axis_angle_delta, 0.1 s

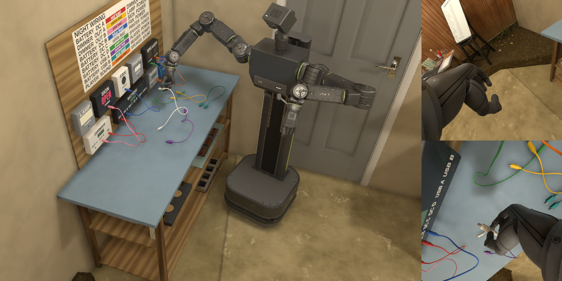R 337 -577 928, 90 12 -42, -43 2 -90, 0, tips 14 30 90, 15 47 92, 6 38 53, -9 35 47, -18 35 43. L 472 239 1062, 5 -13 -99, -94 -35 0, 12, tips 14 -22 91, 14 -57 91, 5 -36 62, -8 -34 56, -18 -33 50. Base. Camera 1777 682 2120, -65 -41 -64, -55 83 3

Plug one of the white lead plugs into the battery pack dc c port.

right position: 0.6 0.2 0.0; rotation: 0.30 -0.73 -0.61 2.5; thumb: 0.4 2.4 -1.6; index: 0.6 -2.3 -1.9; middle: 0.0 0.0 0.0; ring: 0.0 -0.1 0.1; little: 0.0 0.0 0.0
left position: 0.0 0.0 0.0; rotation: -0.34 0.94 0.06 0.1; gripper: 1.2; thumb: 0.0 0.0 0.0; index: 0.0 0.0 0.0; middle: -0.1 0.0 0.0; ring: 0.0 -0.1 0.0; little: 0.0 0.0 0.0
base: 0.0 0.0 0.0
